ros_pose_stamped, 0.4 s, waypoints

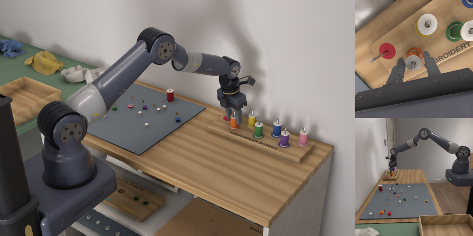R 703 -190 59, 17 -5 -98, -28 -96 0, 41. Base. Camera -700 -991 1009, 69 52 -51, 59 -80 -3
pose: {position: {x: 0.7026, y: -0.1905, z: 0.0590}, orientation: {x: 0.986, y: -0.139, z: 0.089, w: 0.013}}
gripper: {position: 0.0410}
base: {forward: 0.0000, left: 0.0000, turn_left: 0.000}

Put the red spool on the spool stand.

pose: {position: {x: 0.7041, y: -0.1832, z: 0.1020}, orientation: {x: 0.987, y: -0.133, z: 0.089, w: 0.013}}
base: {forward: 0.0001, left: -0.0001, turn_left: 0.000}
